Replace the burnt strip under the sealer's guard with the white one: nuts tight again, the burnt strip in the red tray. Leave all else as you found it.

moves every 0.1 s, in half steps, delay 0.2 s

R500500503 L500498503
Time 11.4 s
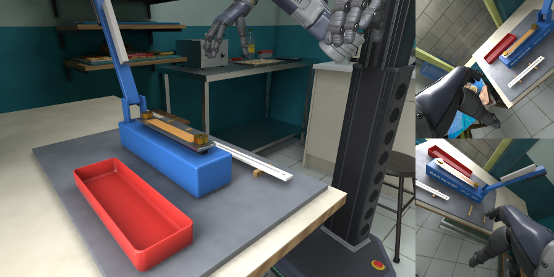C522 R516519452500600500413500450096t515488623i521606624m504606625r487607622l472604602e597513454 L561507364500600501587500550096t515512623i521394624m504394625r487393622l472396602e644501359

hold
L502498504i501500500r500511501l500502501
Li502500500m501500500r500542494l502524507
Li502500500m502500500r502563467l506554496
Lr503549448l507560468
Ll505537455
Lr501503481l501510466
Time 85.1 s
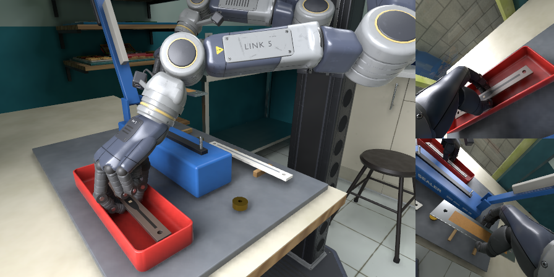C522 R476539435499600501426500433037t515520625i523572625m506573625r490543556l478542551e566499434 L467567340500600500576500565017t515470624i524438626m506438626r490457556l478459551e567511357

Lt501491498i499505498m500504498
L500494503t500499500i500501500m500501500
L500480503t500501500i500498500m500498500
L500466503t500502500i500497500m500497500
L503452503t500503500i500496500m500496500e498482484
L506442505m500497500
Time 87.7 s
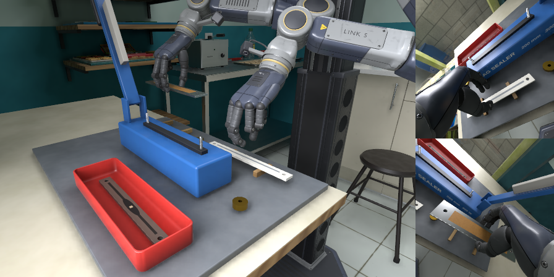C522 R476539435499600501426500433037t515521625i524573626m506573625r490543556l478542551e566499434 L520558380500600500576500565026t515474625i524433625m507434625r490459566l479461560e611523367

hold
hold
L501512501t500503500i500497500m500496500
L501522501t500504500i500495500m500495500
L501524501i500496500
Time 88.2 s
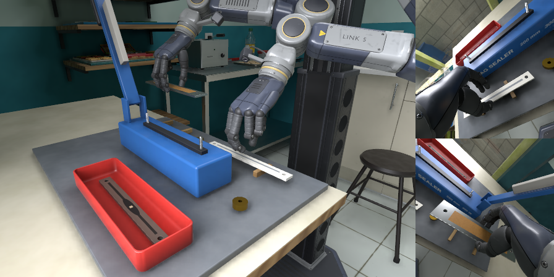C522 R476539435498600501426500433037t515521625i524573626m506573625r490543556l478542551e566499434 L520560380500600500576500565026t515474625i524433625m507433625r490459566l479461560e612523366

L500522503
L500520503
L500516503
L501510501
hold
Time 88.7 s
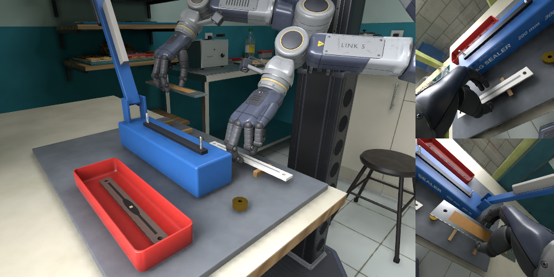C522 R476539435499600501426500433037t515521625i524573626m506573625r490543556l478542551e566499434 L520566379500600500576500565034t515478625i524428625m507429625r490459566l479461560e613523366

hold
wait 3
L499498504
hold
hold
hold
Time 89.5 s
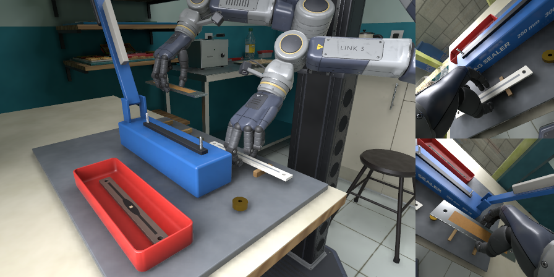C522 R476539435499600501426500433037t515521625i524573626m506573625r490543556l478542551e566499434 L520567380500600500576500565034t515478625i524428625m507429625r490459566l479461560e613523366

Lt500493500i500505500m500504500
hold
Lt500493499i500505500m500504500
Lt500494499i500505500m500504500
Lt500496500i500505500m500504500
Lt500502500i500503500m500505500
Lt501498499m500501499
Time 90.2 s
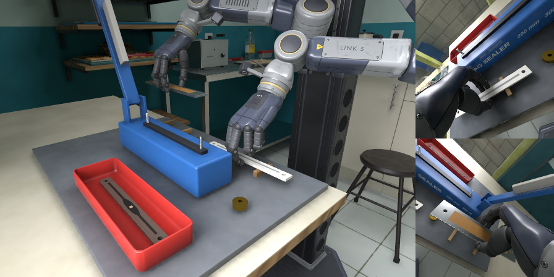C522 R476539435499600501426500433037t515521625i524573626m506573625r490543556l478542551e566499434 L520567380500600500576500565020t515469624i524435626m507434625r490459566l479461560e613523366

Lt501490497i499504499m500502499r500500498l500500498
Lt502482495i499506498m499504498r500500497l501500497
Lt502483495i499508498m499506498
L500492503t502484495i499509497m499508497r500500497l501499497
L501478501m500508497r500500497
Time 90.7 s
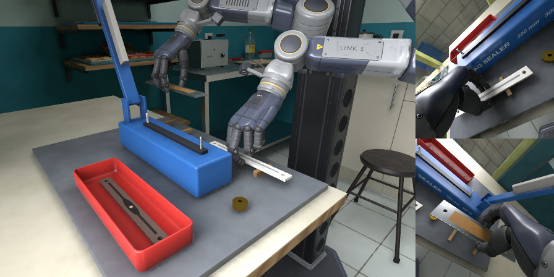C522 R476539435499600501426500433037t515521625i524573626m506573625r490543556l478542551e566499434 L520567380500600500576500565018t515468624i524436626m506435625r490459563l479461557e613523366

L500462503l500500498
L499450501r500500497l500500498
L493436502500502500500
L484420502r500499497l500499498
L469416501499500501500
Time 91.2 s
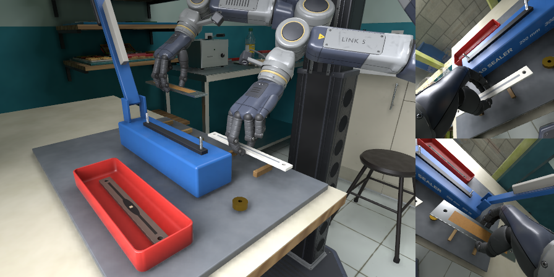C522 R476539435498600501426500433037t515521625i524573626m506573625r490543556l478542551e566499434 L519558379500600500576500564017t515468624i524437625m507436625r490459559l479460554e610524367

L451426503e409506494
L432446502500500500500r499499499l500499499e397486472
L416464498e398472465
L409480500e406468472
L407494503r500499499e416468481
